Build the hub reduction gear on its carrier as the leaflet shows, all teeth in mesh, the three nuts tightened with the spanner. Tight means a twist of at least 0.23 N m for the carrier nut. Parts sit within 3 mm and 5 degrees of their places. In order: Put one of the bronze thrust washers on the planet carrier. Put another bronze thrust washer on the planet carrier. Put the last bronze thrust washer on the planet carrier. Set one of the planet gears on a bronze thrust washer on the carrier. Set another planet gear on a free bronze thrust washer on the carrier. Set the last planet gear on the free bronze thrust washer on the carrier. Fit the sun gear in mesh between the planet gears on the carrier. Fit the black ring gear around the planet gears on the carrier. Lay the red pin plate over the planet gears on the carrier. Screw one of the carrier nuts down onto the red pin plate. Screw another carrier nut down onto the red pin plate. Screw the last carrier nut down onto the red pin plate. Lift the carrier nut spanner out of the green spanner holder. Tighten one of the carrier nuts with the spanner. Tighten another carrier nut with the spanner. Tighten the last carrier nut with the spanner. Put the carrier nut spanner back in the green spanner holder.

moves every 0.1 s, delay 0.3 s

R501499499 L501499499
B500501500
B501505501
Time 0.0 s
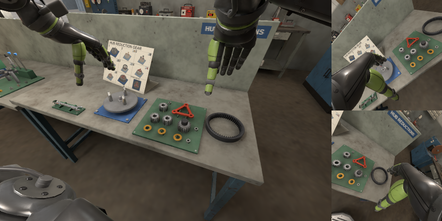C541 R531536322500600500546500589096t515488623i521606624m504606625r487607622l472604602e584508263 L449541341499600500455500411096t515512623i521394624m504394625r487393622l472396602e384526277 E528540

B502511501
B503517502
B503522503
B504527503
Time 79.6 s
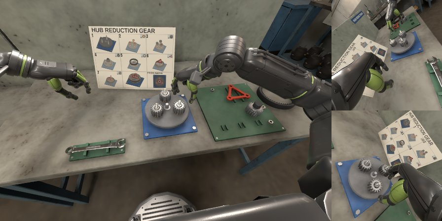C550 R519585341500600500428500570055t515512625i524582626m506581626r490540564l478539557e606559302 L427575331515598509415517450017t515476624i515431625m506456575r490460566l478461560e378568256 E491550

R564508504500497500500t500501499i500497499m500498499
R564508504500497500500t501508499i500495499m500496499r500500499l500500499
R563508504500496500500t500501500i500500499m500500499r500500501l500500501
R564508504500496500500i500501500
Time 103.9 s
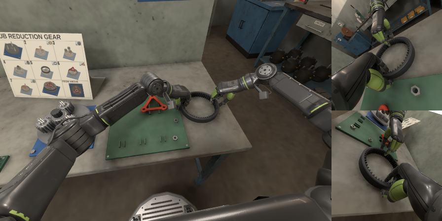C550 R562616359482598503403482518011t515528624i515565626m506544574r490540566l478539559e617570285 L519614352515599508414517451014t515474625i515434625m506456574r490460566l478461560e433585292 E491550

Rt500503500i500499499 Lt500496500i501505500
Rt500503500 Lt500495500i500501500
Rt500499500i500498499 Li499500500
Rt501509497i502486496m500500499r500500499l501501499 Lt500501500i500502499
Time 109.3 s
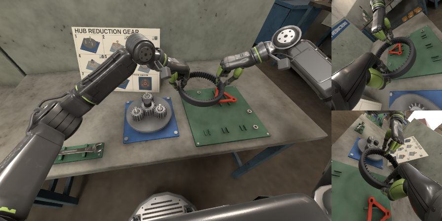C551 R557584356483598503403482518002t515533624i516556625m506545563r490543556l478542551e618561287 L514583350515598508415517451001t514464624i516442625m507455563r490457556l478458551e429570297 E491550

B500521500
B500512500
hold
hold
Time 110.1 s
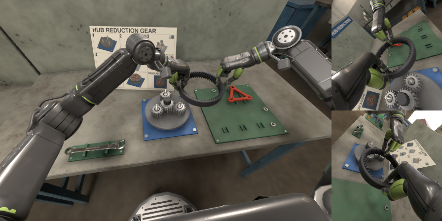C551 R557585356482598503403482518002t515533624i516556625m506545563r490543556l478542551e617561287 L514583350515599508415517451001t514464623i516442625m507455563r490457556l478458551e428570297 E491550

hold
hold
hold
R486495493 L486495495
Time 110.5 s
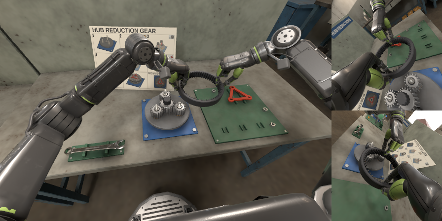C551 R556585356483598503403482518002t515533624i516556625m506545563r490543556l478542551e618561287 L513583350515598508415517451001t515464624i516442625m507455563r490457556l478458551e428570297 E491550

R471494488500501500500 L471494491500501499500
R456493484500502500500 L456493489500502499500
R449492481500503500500 L449492487500502499500
R447492480500503500500 L447492486500502500500
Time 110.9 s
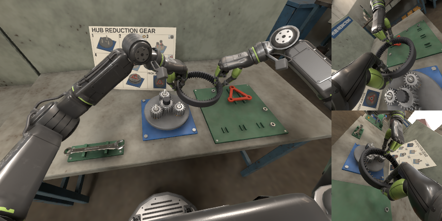C551 R554585355482598503403482518002t515533624i516556625m506545563r490543556l478542551e617561287 L511582349515599508415517451001t515464624i516442625m507455563r490457556l478458551e426570296 E491550

R450495481500503500500 L451494486500503500500
R461502485e490503511 L462501489
R474510489500501501500e494504506 L475509492t510472487i505526487
R488515494 L489515495
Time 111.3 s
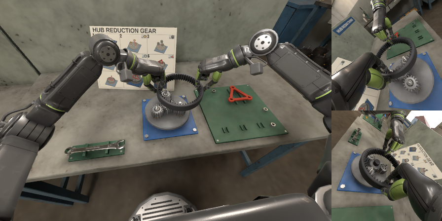C551 R532583347483599503404483522002t516533624i516556625m506545563r490543556l478542551e615562291 L489581344515598508413517454001t514465624i517442625m507455563r490457556l478458551e412572289 E491550

R496517497 L497517498
R500510498 L500510499
R500501498 L500501499500500499500
L500497498500500499500
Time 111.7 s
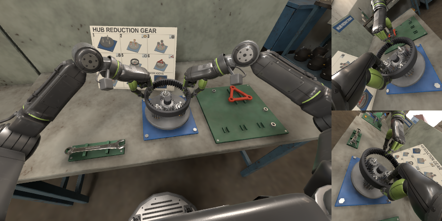C551 R523589344483598504404483524002t516533624i516555625m506545563r490543556l478542551e612564294 L480586341515598508412517456001t514465624i516443625m507455563r490457556l478458551e403576283 E491550

hold
hold
R499496500499499499500 L500497498499498499500
R499497502498497499500 L500498498497497498500
R499497502497497499500 L500499498497496498500
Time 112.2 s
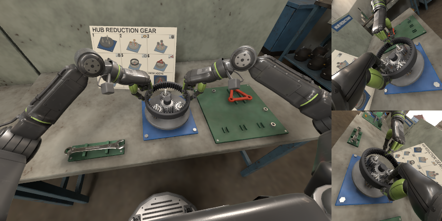C551 R523591344483598504404482524002t516533624i516556625m506545563r490543556l478542551e612565293 L480589341516598507412517456001t514465624i516443625m507455563r490457556l478458551e403578282 E491550

R499497502497497499500 L500499499497497498500
R499496500498498499500 L500498498498498499500
Lt512472487i505525488
hold
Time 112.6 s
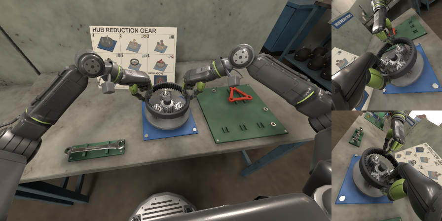C551 R523591345484599500404484521002t516533624i516555625m506545563r490543556l478542551e610565295 L480589341517598505414517453001t514465624i516443625m507455563r490457556l478458551e403578281 E491550

hold
R499498499 L500499499
R499501499 L500501499
R499502498 L500502499
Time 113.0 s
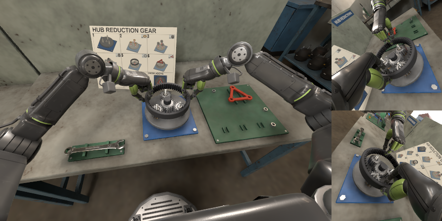C551 R523592345485599498403486520002t516533624i516555625m506545563r490543556l478542551e609565296 L480590340517598503414517451001t514465624i516443625m507455563r490457556l478458551e403578281 E491550

R500501498 L500502499
R500501498 L500502498
R499501498 L500501498
hold
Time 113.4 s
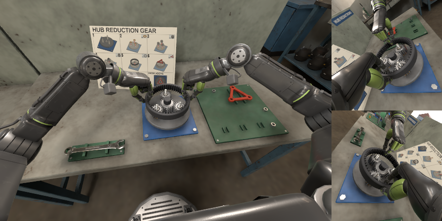C551 R523593345485599498403486520002t516533624i516555625m506545563r490543556l478542551e609566296 L480591341517598503414517451002t515465624i516443625m507455563r490457556l478458551e403579281 E491550

L499498499
hold
hold
R499502498 L500502498
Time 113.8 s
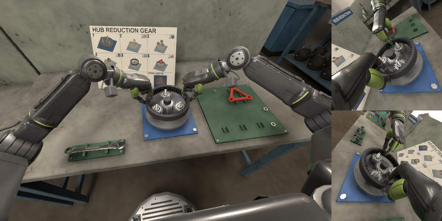C551 R523595345485599498403486520002t516533624i516555625m506545563r490543556l478542551e609567296 L480593340517598503414517451002t515465624i516443625m507455563r490457556l478458551e403580280 E491550

R499508498 L500508498
R500511498 L500512498
R499511499 L500511499
R499508499 L500508499
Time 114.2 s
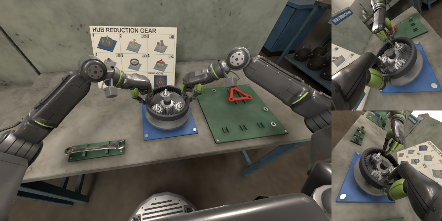C551 R523595345485599498403486520002t516533624i516555625m506545563r490543556l478542551e609567295 L480593341517598503414517451002t515465624i516443625m507455563r490457556l478458551e403581280 E491550

R499504498 L500504499
L500500498t513471486
L500498498
hold
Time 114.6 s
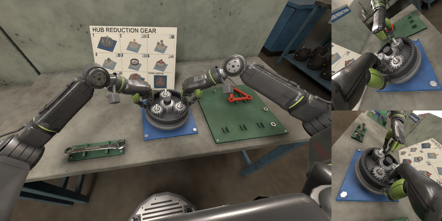C551 R523602345485599498403486520002t516533624i516555625m506545563r490543556l478542551e609569295 L480600341517598503414517451002t515466624i516443625m507455563r490457556l478458551e403583278 E491550

hold
R499499498t502516495i503485494 L500499499t507485495i502513495
Rt500499500i500499500 Lt499500500i499500500
Rt500498500i500502500 Lt500502500i500498500
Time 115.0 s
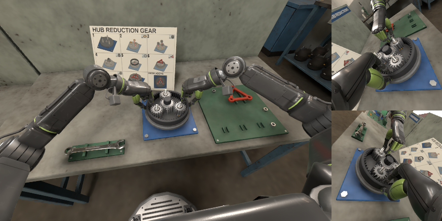C551 R523603345485599498403486520002t516533624i516555625m506545563r490543556l478542551e609570294 L480601340517598503414517451002t515466624i516443625m507455563r490457556l478458551e403584278 E491550

Rt500497500i499504500 Lt501504500i500496500
Rt501496499i499508499m500500502r500499502l500499501 Lt502504500i500495500
Ri499508500m500497504r500497503l500499503
Rt500499500i499508499m500500505r500498506l500499503 Li499498500
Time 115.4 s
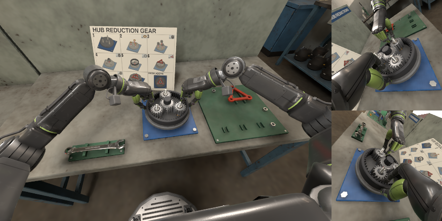C550 R523603345485599498403485520007t515529624i516558626m506545563r490543556l478542551e609570295 L481601341518598503414517451006t513469624i516441625m507455563r490457556l478458551e403584278 E491550

Rt499501501i499504500m500498506r500499504l501498505 Lm500500501r500500501
R500494499t499502501i499500500m500500507l500500503 L499495498i499499500m500499503r500501502l500500503
R500485499i500498500r500500502l500500503 L499486498
R500475499i500497500r500500502l500500502 L499475499m500500502r500500502
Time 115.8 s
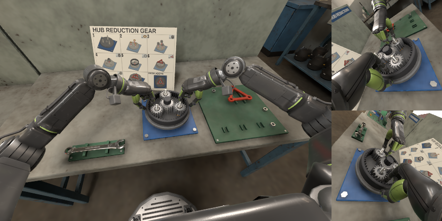C550 R523603345485599498403485520013t516527624i515566625m507544567r490540560l478541554e609570295 L480601341518598503415517451011t515472624i516437625m507455563r490457556l478458551e403584279 E491550

R501466499m500501502r500500502 L498467499m500503505r501503504l501502503
R507464500r500500502l501500501e502484503 L492466499i500499500m500501504r500502506
R516469501r500500502l501500501 L482471498m499499504l501503504
R521477502r500500502 L476478498t500499500m499499503r500499503
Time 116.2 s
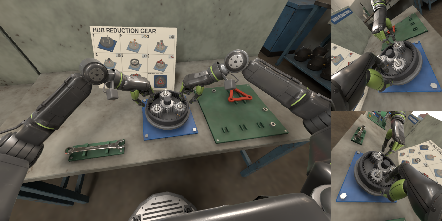C550 R523595345485599498403486520011t515528625i515565625m507543573r490540563l478540558e609568296 L480594341518598503415517451011t515472624i515436625m507454566r490458558l478458554e403582280 E491550

R521484502 L478485498r500500502l501501503
R515490501r500500501l500499501 L484491498m500500502r500500502
L493496498m500500502
R501499499
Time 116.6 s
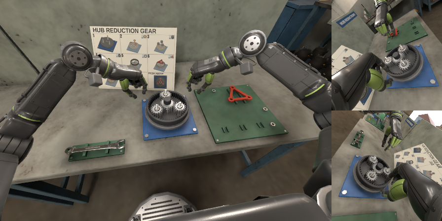C550 R530584346485599498403486520011t515528625i515565625m507544574r490540565l479540559e611562295 L473583340518598503415517451011t515471624i515435625m506455571r490460564l479461558e400576281 E491550

R500499499
Lm500501501
hold
Lm500501501
R500499500 L500499500
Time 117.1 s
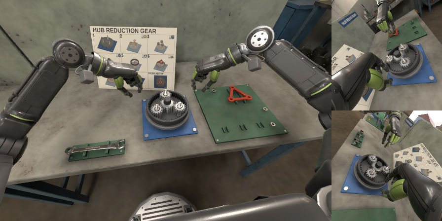C550 R533582347485599498403486520011t515528625i515565625m507544574r490540566l479539560e613561294 L470582340518598503415517451011t515471624i515435625m506455573r490460566l479461559e398575279 E491550

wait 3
Rt500499500i500502501m499500501
Rt500491501i500512502m499501511
Rt500476502i503526502m498513533
Rt500466499i507534499m498541547
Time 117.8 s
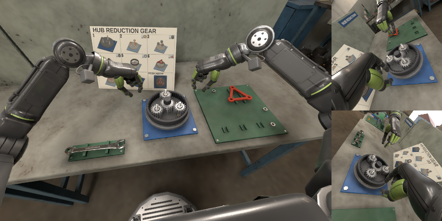C550 R533582347485599498403486520011t515528625i515565625m507544574r490540566l479539560e613561294 L470582340518598503415517451010t515471624i515435625m506457574r490460566l479461559e398575280 E491550

Rt500469497i506526498m499554539
Ri506516497m502549518
Rt500491498m502527502
Rm502512499
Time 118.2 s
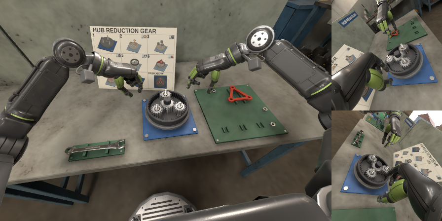C550 R533582347485599498403486520064t515501626i519596627m504567617r490540566l479539560e613561294 L470582340518598503415517451010t515471624i515435625m506457574r490460566l479461559e398575280 E491550

hold
hold
Lt500502501i500498501m500500501
Lt500510502i500488502m500499511
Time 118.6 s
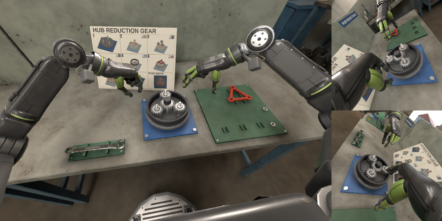C550 R533582347485599498403486520096t515488623i523605624m506605626r490540566l479539560e613561294 L470582340518598503415517451010t515471624i515435625m506457574r490460566l479461559e398575280 E491550

Lt500524502i501475502m499487533
Lt500534499i504468499m499458547
Lt500531497i508472497m499447539
Lm501451517
Lt500509498m501473502
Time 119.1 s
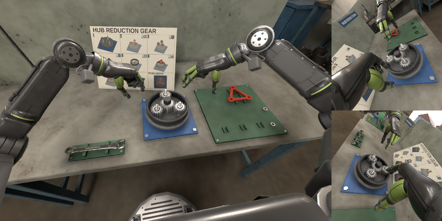C550 R533582347485599498403486520096t515488623i524606624m507606626r490540566l479539560e613561294 L470582340518598503415517451037t515486627i516416628m505452597r490460566l479461559e398575280 E491550

Lm501488499
hold
R504499502500503500500 L496499498t500489501i500511501m501512500
R513499508500508499500 L489498496m500512500
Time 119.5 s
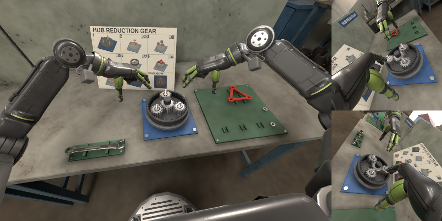C550 R533582347485599498403486520096t515488623i524606624m507606626r490540566l479539560e613561294 L470582340518598503415517451096t515512623i523395624m506397625r490460566l479461559e398575280 E491550

R524502515499515498500t500512501i500486501m500488499 L483497495501500500500t500485501i500513500m500511500e488496491
R533506521498521497500 L480496494t500488500i500510500m500512500
R539510525498525497500t500514501i500487500m500489500 L476495494t500487500i500511500m500512500
R541511527498526497500t500512500i500489500m500487500 L473495493501500500500t500487500i500512500m500512500
